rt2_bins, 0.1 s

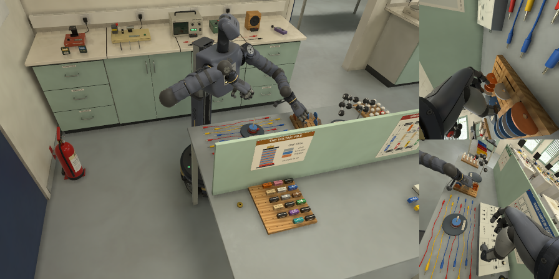R 358 -210 349, -6 9 -99, 84 54 0, 40, tips 15 9 116, 15 85 117, 7 43 74, -10 40 66, -22 39 60. L 595 213 73, 47 51 -72, -74 67 0, 38, tips 15 -10 124, 15 -83 125, 6 -43 74, -10 -40 66, -21 -39 59. Base. Camera 1008 -1283 1238, -45 56 -70, 76 65 3

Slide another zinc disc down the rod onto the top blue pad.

0 128 128 128 128 128 128 148 128 128 128 128 128 128 128 128 128 128 128 128 128 128 128 128 127 126 128 128 128 153 128 128 128 128 128 128 128 128 128 128 128 128 128 128 128 128 128 128
